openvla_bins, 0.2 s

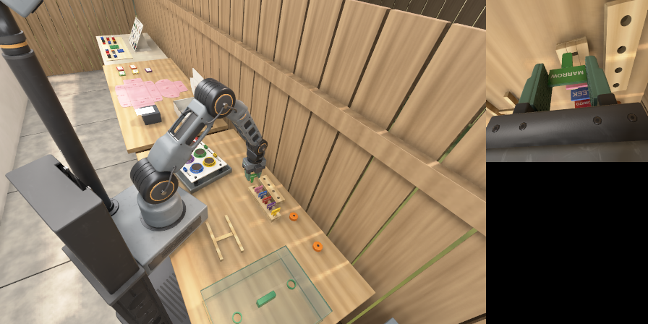R 46 63 1116, -6 74 67, 91 -24 34, 44. Base. Camera 1691, 6 -74 -67

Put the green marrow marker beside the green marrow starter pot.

102 100 136 126 154 150 105 128 128 128
